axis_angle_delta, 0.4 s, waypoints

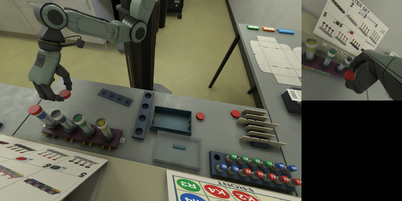R 94 -630 188, 0 1 -100, 29 -96 -1, 31, tips 19 29 148, 30 79 150, 8 79 150, -14 51 67. Base. Camera 572 -648 622, -38 43 -82, 73 68 2

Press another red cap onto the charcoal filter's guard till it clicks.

position: 4.4 -6.0 1.2; rotation: -0.88 -0.47 0.04 0.8; gripper: 1.7; thumb: 0.6 4.5 -1.9; index: -0.3 -2.5 -0.9; middle: -0.1 -2.2 -1.0; ring: 0.0 0.0 0.0
base: 0.0 0.0 0.0
